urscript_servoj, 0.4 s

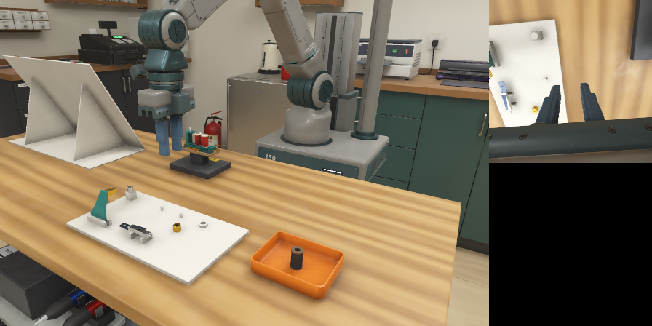R joints 16 29 10 92 -6 59 -94, 590 -80 123, 0 0 -100, -100 0 0, 26. Torso joints 453. Base. Camera 1090 413 353, -79 -50 -36, -54 84 1
servoj([0.2761, 0.5140, 0.1774, 1.6093, -0.1045, 1.0312, -1.6386])
rq_move(194)
set_torso([0.453])
set_base([0.000, 0.000, 0.0000])

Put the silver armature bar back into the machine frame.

servoj([0.1660, 0.7686, 0.1752, 1.2433, -0.1363, 1.1391, -1.5537])
set_base([0.000, 0.000, 0.0002])
